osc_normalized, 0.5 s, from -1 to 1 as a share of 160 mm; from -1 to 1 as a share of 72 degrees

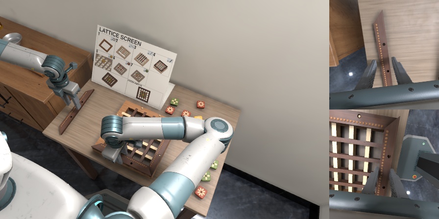R 338 -50 58, 0 -1 -100, -100 1 0, 31. L 467 298 51, 0 0 -100, 6 -100 0, 45. Base. Camera 98 -303 940, 51 18 -84, 41 -91 5

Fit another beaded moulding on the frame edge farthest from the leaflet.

[0.005, -0.003, -0.065, 0.000, 0.000, 0.000, 1.00, 0.001, 0.001, -0.148, 0.000, 0.000, 0.000, 0.29, 0.000, 0.000, 0.000]
